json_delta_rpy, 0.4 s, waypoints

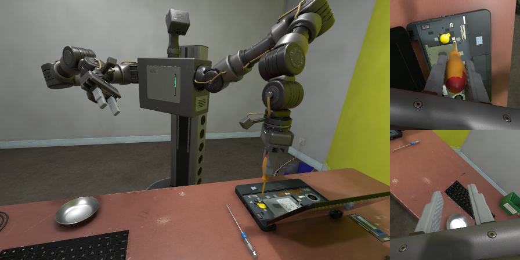R 521 133 274, 33 83 -46, 82 0 57, 36. L 329 561 132, 0 0 -100, -93 -37 0, 25. Camera 835 606 389, -82 -48 -32, -52 85 5

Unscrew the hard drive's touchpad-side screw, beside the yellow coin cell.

{"right": {"position": {"x": 0.2, "y": 0.1, "z": -0.1}}, "left": {"position": {"x": 0.8, "y": -0.1, "z": -3.3}, "rotation": {"roll": 0.4, "pitch": -0.1, "yaw": -7.4}, "grip": 0.00}}
